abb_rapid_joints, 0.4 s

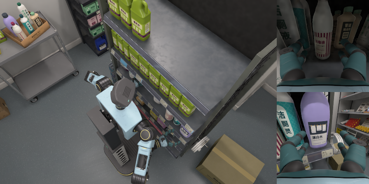R joints -62 33 -14 125 71 60 38, 286 -317 105, 94 -33 0, -33 -94 0, 85, tips 19 -50 131, 19 51 131, -19 51 131, -19 -50 131. L joints -10 59 -47 114 100 57 34, 451 265 97, 100 0 0, 0 -100 0, 90, tips 19 53 131, 19 -53 131, -19 -53 132, -19 53 131. Torso joints 734. Base. Camera -180 -505 1655, 28 38 -88, 77 -64 -3
T_ROB_R: MoveAbsJ [-62.3,33.4,-13.8,125.1,71.2,59.8,37.8], vmax, fine, tool0;
T_ROB_R: g_MoveTo 84.6;
T_ROB_R: Set_thumb [18.6,-50.2,131.2];
T_ROB_R: Set_index [18.6,50.6,131.4];
T_ROB_R: Set_middle [-18.6,50.8,131.4];
T_ROB_R: Set_ring [-18.6,-50.2,131.4];
T_ROB_L: MoveAbsJ [-10.2,58.7,-47.2,113.9,99.6,56.7,33.7], vmax, fine, tool0;
T_ROB_L: g_MoveTo 89.5;
T_ROB_L: Set_thumb [18.6,52.8,131.0];
T_ROB_L: Set_index [18.6,-52.9,131.4];
T_ROB_L: Set_middle [-18.6,-52.7,131.5];
T_ROB_L: Set_ring [-18.6,52.8,131.4];
Set_torso [733.7];
Set_base [0.0,0.0,0.0];

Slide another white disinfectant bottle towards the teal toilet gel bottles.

T_ROB_R: MoveAbsJ [-62.2,33.4,-13.8,125.0,71.1,59.9,37.9], vmax, fine, tool0;
T_ROB_R: g_MoveTo 84.0;
T_ROB_R: Set_thumb [18.6,-50.0,131.2];
T_ROB_R: Set_index [18.6,50.2,131.5];
T_ROB_R: Set_middle [-18.6,50.5,131.4];
T_ROB_R: Set_ring [-18.6,-50.3,131.3];
T_ROB_L: MoveAbsJ [0.5,51.8,-46.9,104.6,103.5,48.2,32.2], vmax, fine, tool0;
T_ROB_L: g_MoveTo 89.8;
T_ROB_L: Set_thumb [18.6,53.0,130.9];
T_ROB_L: Set_index [18.6,-53.2,131.4];
T_ROB_L: Set_middle [-18.6,-53.0,131.5];
T_ROB_L: Set_ring [-18.6,53.2,131.3];
Set_base [0.0,-0.1,0.0];
